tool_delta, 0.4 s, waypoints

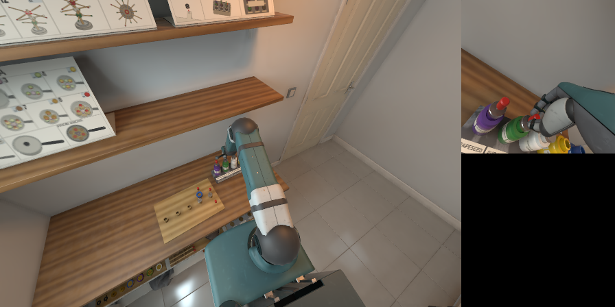R -40 868 701, 0 100 0, -24 0 97, 7, tips 15 36 124, 22 58 126, 4 59 125. Base. Camera 1059, 0 76 65, 100 0 0

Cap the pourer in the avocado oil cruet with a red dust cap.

R500500500500500500507t500495500i499505500m500505500 B500500500
